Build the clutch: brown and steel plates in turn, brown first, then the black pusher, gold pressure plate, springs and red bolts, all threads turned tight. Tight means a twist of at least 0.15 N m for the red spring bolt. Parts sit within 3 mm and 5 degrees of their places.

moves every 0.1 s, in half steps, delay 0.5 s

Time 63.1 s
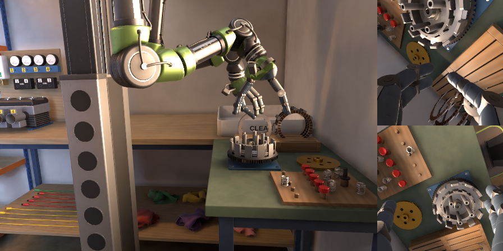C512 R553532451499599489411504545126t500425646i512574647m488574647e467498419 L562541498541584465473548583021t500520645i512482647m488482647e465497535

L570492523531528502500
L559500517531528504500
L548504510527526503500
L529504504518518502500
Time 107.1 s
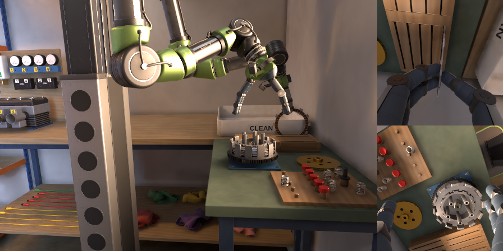C512 R553532451499599489411504545126t500425646i512574647m488574647e467498419 L598544523526596494514503599000t500508645i512493646m488493646e497497526

hold
L498464500
L498432500498500500500
L496412499492498499500
L491420495486494500500
L485448492475490497500
L480474488465488496500
L472496486459486495500
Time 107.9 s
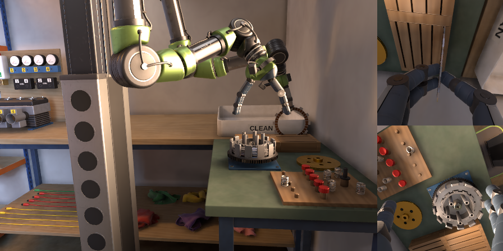C512 R553532451499599489411504545126t500425646i512574647m488574647e467498419 L598541523526596494514503599000t500507644i512493646m488493646e497497526

L467502480457484495500
L461504477455484496500
L456504471455484496500
L449504468455486496500
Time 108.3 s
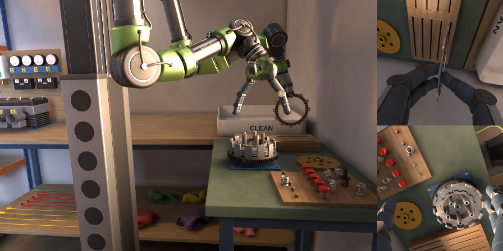C512 R553532451499599489411504545126t500425646i512574647m488574647e467498419 L597529522527595485510513599000t500507644i512493646m488493646e498497526

L445506465457486496500
L441506461457486496500
L438508460457484496500
L432510456455484496500
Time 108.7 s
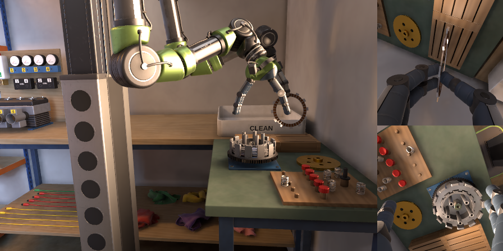C512 R553532451499599489411504545126t500425646i512574647m488574647e467498419 L592529518532587463501538592000t500507644i512493646m488493646e492498528

L427514453455484496500
L423516448455486496500
L418520446457486496500
L414524443457486496500
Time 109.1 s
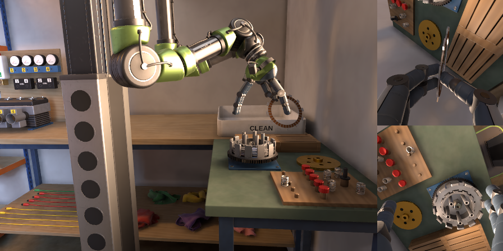C512 R553532451499599489411504545126t500425646i512574647m488574647e467498419 L582530511539574445495561579000t500507644i512493646m488493646e480498529

L412528441455484496500
L407530437455484494500
L405534436455484494500
L409536439459486495500t500479488m500520490
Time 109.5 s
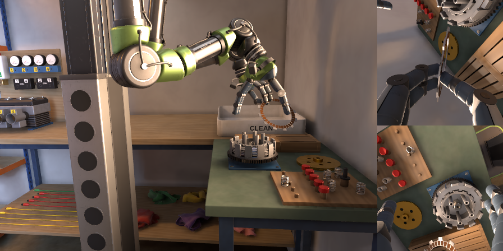C512 R553532451499599489411504545126t500425646i512574647m488574647e467498419 L570532502546556431490580559000t500507644i512493646m488493646e463497528

L418534446465490496500
L445524467478494499500
hold
hold
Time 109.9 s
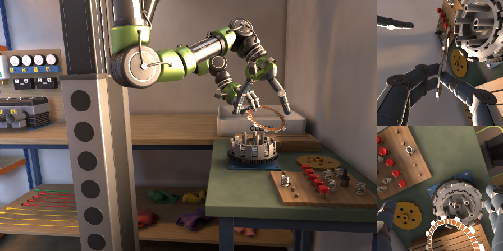C512 R553532451499599489411504545126t500425646i512574647m488574647e467498419 L555536491555535424488593535000t500507644i512493646m488493646e444491529

hold
hold
hold
L500500498500500498500
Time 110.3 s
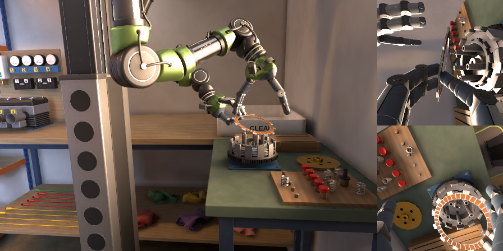C512 R552532451499599489411504545126t500425646i512574647m488574647e467498419 L543541483560520422488598516000t500507644i512493646m488493646e432484537

hold
hold
hold
L499516496498498500500
L499534494498496500500
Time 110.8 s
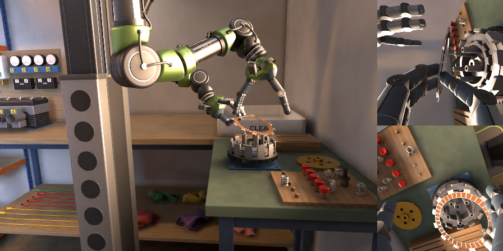C512 R553532451499599489411504545126t500425646i512574647m488574647e467498419 L543542483560519422488598515000t500507644i512493646m488493646e431484537

L497544494
L498542498498498500500
L498538500
L500532500
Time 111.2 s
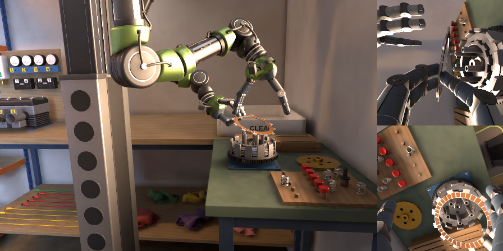C512 R553532451499599489411504545126t500425646i512574647m488574647e467498419 L543542483560519422489598515000t500507644i512493646m488493646e432484538

L498520500
hold
L500502498
hold
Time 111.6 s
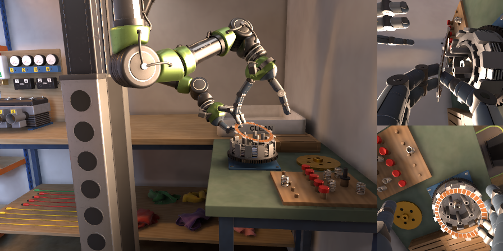C512 R553532451499599489411504545126t500425646i512574647m488574647e467498419 L543549482561518423488598513000t500507644i512493646m488493646e434485539

hold
L498498500509500507500t500484492i500515492m500515492
L496498502516500514500t500495498i500505498m500505498
L493498505525500521500t500501500i500499500m500499500
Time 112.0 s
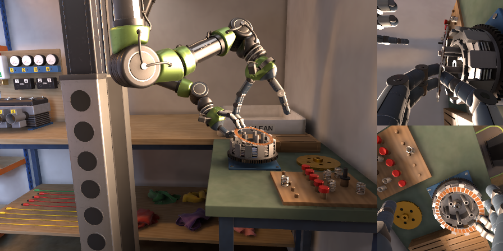C512 R552532451499599489411504545126t500425646i512574647m488574647e467498419 L542552482561518423488598513000t500507644i512493646m488493646e435486538

L491500509529500524500t500502500i500498500m500498500
L489502511534500526500t500502500i500497500m500497500
L491506511534500528500t500503500i500496500m500496500
L493510509534500528500t500509500i500492500m500492500
L495514507532500526500t500509500i500492500
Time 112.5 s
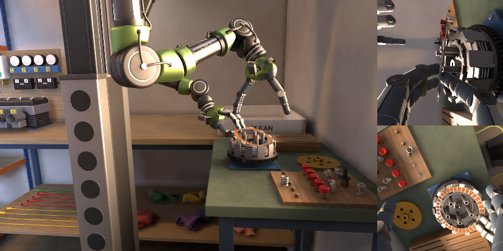C512 R553532451499599489411504545126t500425646i512574647m488574647e467498419 L542552483560525424483597519000t500508644i512493646m488493646e435486539

L497510504524500517500
L496506502513500510500t500505501m500497500
L498504500t500507502
Lt500508503
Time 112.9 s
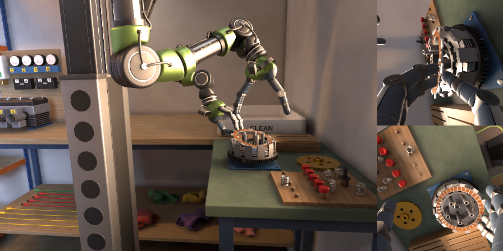C512 R553532451499599489411504545126t500425646i512574647m488574647e467498419 L540554485554548431468587537006t500512645i512489646m488489646e437486544

Lt500509503
L498502502498502500500t500510504
L506494515496512501500t500511504
L512482533492524503500t500512504
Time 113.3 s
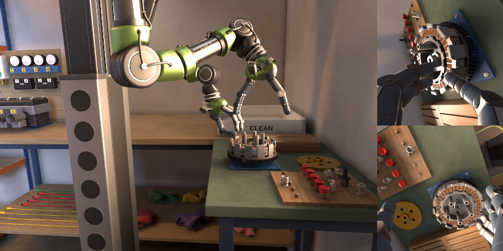C512 R553532451499599489411504545126t500425646i512574647m488574647e467498419 L540555486549562439460578548015t500515643i512482646m488483646e443488546

L520472546488536504500
L525462551484540504500t500499499
L527458553484542502500t500494498
L527458553486544504500
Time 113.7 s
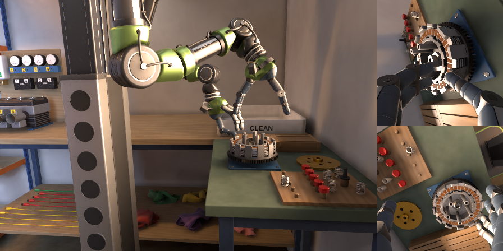C512 R552532451499599489411504545126t500425646i512574647m488574647e467498419 L540555486548562438460578548017t500516644i512482646m488482646e443489546

L525460553486544504500
L525460553486544504500
L523462553486542504500
L520464548488538502500
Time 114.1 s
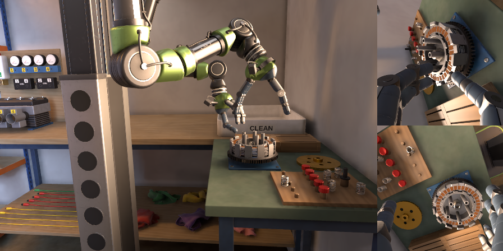C512 R553532451499599489411504545126t500425646i512574647m488574647e467498419 L543550493533558426468581549025t500524647i512482646m488482646e444491533

L512476531492526501500
L506486513
hold
hold
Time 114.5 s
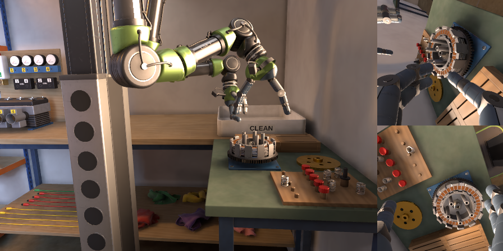C512 R553532451499599489411504545126t500425646i512574647m488574647e467498419 L548543503511552415480585549021t500520645i512482646m488482646e458496525

hold
hold
L498500500
hold
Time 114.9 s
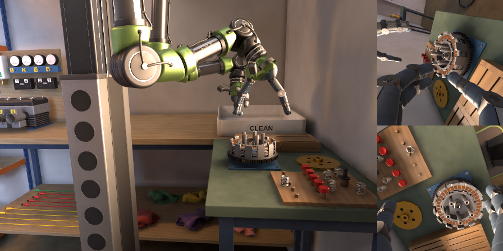C512 R553532451499599489411504545126t500425646i512574647m488574647e467498419 L550539508498548412486587547021t500520645i512482646m488482646e470498526

hold
hold
hold
hold
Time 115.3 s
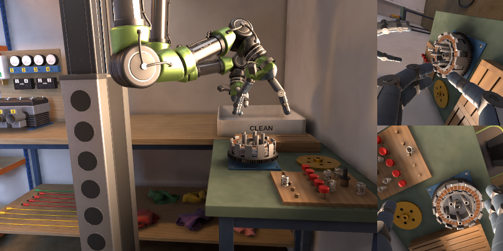C512 R553532451499599489411504545126t500425646i512574647m488574647e467498419 L550539508498548412486587548021t500520645i512482646m488482646e470498526

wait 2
R521514479502506500500t500504500i500496500m500496500
R547530456504514498500t500512500i500488500m500488500
R570546436506520497500
R579550427506522497500t500511499i500489499m500489499
R585552422506524497500t500511500i500489500m500489500
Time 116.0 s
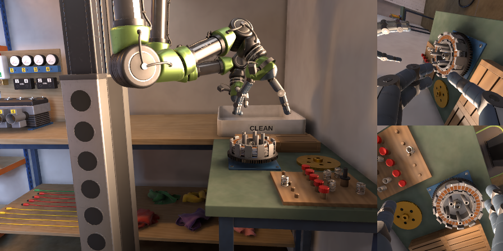C512 R553532451499599489411504545126t500425646i512574647m488574647e467498419 L550539508498548412486587548021t500520645i512482646m488482646e470498526

R587554422506524497500t500511500i500489500m500489500
R587554422505524495500t500512500i500488500m500488500
R585554422503524496500t500511500i500489500m500489500
R585554422503524496500t500511500i500488500m500488500
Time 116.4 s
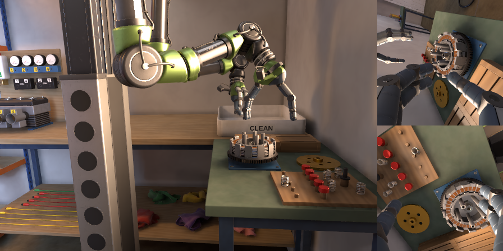C512 R558535446498600491413503550115t500433646i512565647m488565647e470498421 L550539508498548412486587548021t500520645i512482646m488482646e470498526

R585554424506524497500t500512500i500488500m500488500
R582550429506522497500t500512500i500488500m500488500
R570544436504520498500t500512500i500488500m500488500
R545528458t500512500i500488500m500488500
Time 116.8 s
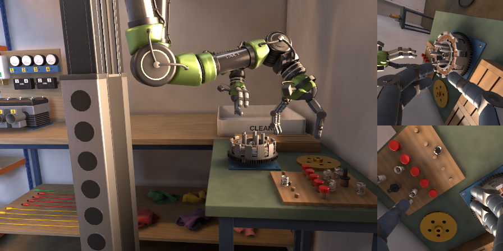C512 R575546431498600495422501563085t500448646i512551647m488551647e479498423 L550539508498548412486587548021t500520645i512482646m488482646e470498526

R519512479500506498500t500512500i500488500m500488500
Rt500513500i500487500m500487500
R496498501500500498500t500504499i500497499m500497499
R496498501t500512496i500490497m500490497
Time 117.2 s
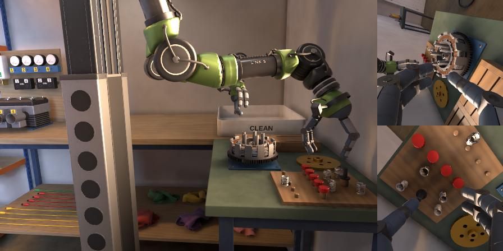C512 R590556418499600499432500574057t500462646i512537647m488537647e493495422 L550539508498548412486587548021t500520645i512482646m488482646e470498526

Rt500503499i500498499m500498499
Rt500511497i500491498m500491498
Rt500496502i500502502m500502502
Rt500502500i500499500m500499500
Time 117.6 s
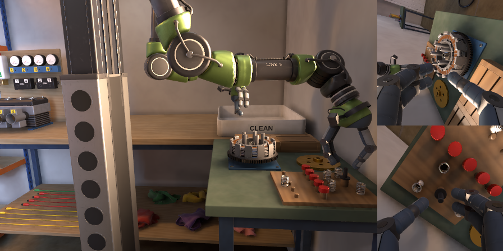C512 R596560413499600500437500577029t500477646i512523647m488523647e499493421 L550539508498548412486587548021t500520645i512482646m488482646e470498526

R498504500t500501500i500499500m500499500
R500516500t500502501i500497501m500497501
R500526500t500502501
R502528500i500497501m500497501
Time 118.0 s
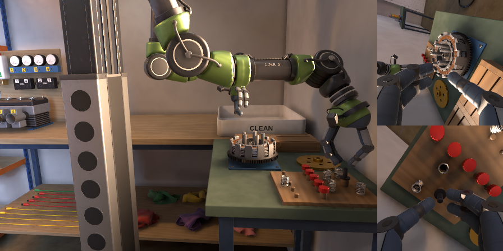C512 R596560413500600500437500577014t500485644i512516645m488516645e499493421 L550539508498548412486587548021t500520645i512482646m488482646e470498526

R500522500t500503501i500495500m500495500
R500512500t500504501i500494500m500494500
Rt500504500i500495500m500495500
Rt500500499i500495500m500500499
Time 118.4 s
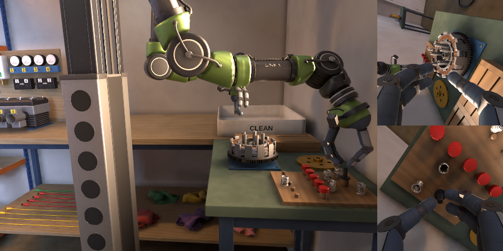C512 R596561413500600500437500577011t500486644i512514646m488514646e499493421 L550539508498548412486587548021t500520645i512482646m488482646e470498526

Rt500503498i500499499m500497498
Rt500506497i500497498m500494497
R498484498t500508498i500497498m500493498
R498454498t500506498
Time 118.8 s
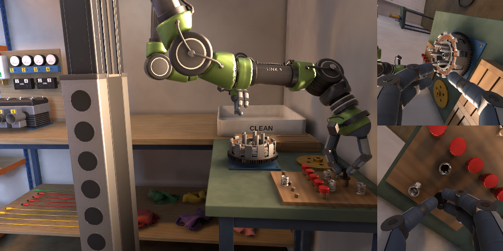C512 R596565413500600500437500577006t500488645i512511647m488511647e501492421 L550539508498548412486587548021t500520645i512482646m488482646e470498526

R487438512
R469444538502500500500m500492497
R448462569504500499500
R439470591506500499500
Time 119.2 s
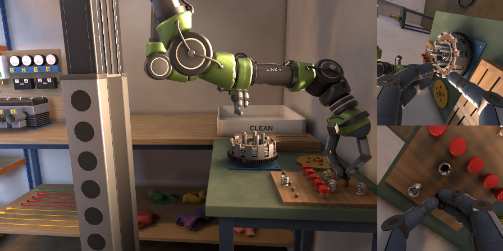C512 R596565413500600500437500577001t500490645i512506646m488511647e501492421 L550539508498548412486587548021t500520645i512482646m488482646e470498526

R433472602506502499500
R431472604506502499500
R429472604506500499500
R429472604506500499500
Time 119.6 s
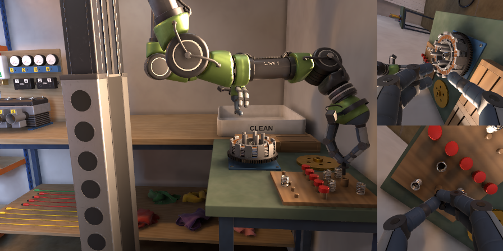C512 R596558414500600500437500577000t500492645i512504645m488511647e497493422 L550539508498548412486587548021t500520645i512482646m488482646e470498526

R427474602506500501500
R422478601506500501500
R418482597508500501500
R413486594508500501500
